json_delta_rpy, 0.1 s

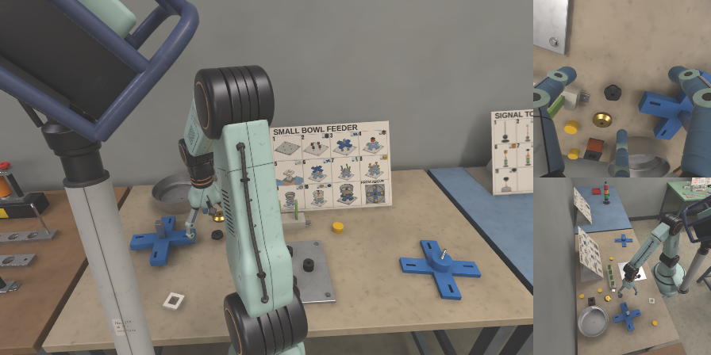R 343 157 104, 2 1 -100, 16 99 1, 124, tips 0 -70 147, 61 35 147, -60 34 147. Base. Camera -371 -20 718, 84 0 -54, -3 -100 -5

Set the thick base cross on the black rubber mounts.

{"arm": {"position": {"x": 6.4, "y": 16.9, "z": 3.4}, "rotation": {"roll": -0.5, "pitch": -0.1, "yaw": 6.4}, "grip": 0.88}}
